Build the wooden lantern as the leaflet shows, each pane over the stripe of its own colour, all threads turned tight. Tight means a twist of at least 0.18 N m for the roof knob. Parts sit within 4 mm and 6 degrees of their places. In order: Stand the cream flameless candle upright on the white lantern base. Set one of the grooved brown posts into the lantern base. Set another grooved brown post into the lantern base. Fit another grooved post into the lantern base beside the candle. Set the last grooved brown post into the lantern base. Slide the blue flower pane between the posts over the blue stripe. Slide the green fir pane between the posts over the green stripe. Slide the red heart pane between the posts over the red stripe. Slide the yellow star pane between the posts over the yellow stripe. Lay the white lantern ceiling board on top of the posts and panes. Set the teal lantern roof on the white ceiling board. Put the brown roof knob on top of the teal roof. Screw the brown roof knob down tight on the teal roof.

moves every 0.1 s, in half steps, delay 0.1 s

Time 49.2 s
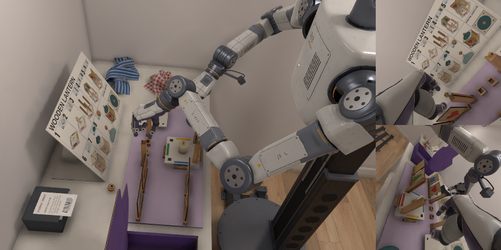C546 R520706473463593496450476417020t515523624i515570625m506544574r490540566l478539559e605654554 L477703430492594467599505491019t515477624i515430626m506457574r490460566l478461560e550673374

R490518527492524504500 L500546500
R495510511 L501542498
L500530500500500500500
R499500502500500500500 L499514502
hold
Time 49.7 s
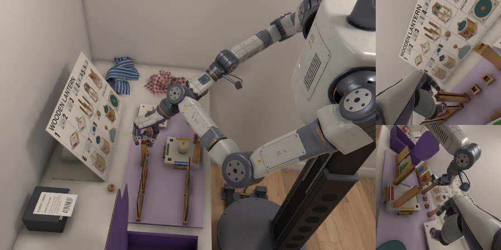C546 R517710480460592496436469429020t515523624i515570625m506544574r490540566l478539559e613658551 L477714430493593463600505495019t515477624i515430626m506457574r490460566l478461560e552674378

hold
L501500498
hold
hold
hold
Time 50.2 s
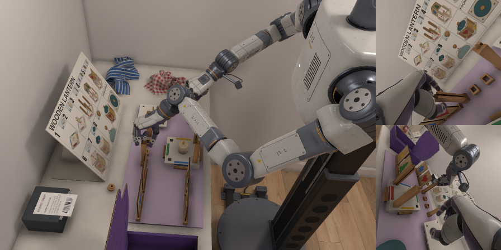C546 R517710480460592496436469429020t515523624i515570625m506544574r490540566l478539559e613658551 L477714430493593463600505495019t515477624i515430626m506457574r490460566l478461560e552674378

hold
Lt500495500i500506500
L498502499
Lt500495500i500507500
Lt500496500i500506500
L500502500t500496500i501506500
Lt500496500i501507500
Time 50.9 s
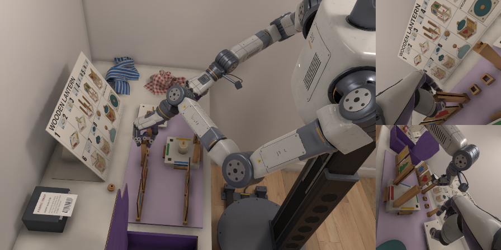C546 R517710480460592496436469429020t515523624i515570625m506544574r490540566l478539559e613658551 L477715430493593463600505495009t515471624i515437626m506457574r490460566l478461560e552674378

Lt500499500i500503499
Lt501488496i502513495m500500499r500500499l501500499
Lt503476491i505524489m500500497r500500497l501500497
Lt504468486i506530485
Lm500500497r500500497l501500497
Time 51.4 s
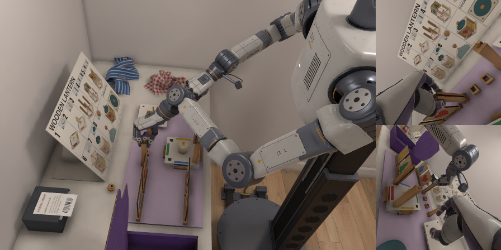C546 R517710480460592496436469429020t515523624i515570625m506544574r490540566l478539559e613658551 L477715430493593463600505495005t515469624i516442625m507457573r490460565l479461559e552674378

Li506530485m500500497r500500497l501499497
Lm500500497
Ll501501499
hold
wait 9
L500480500
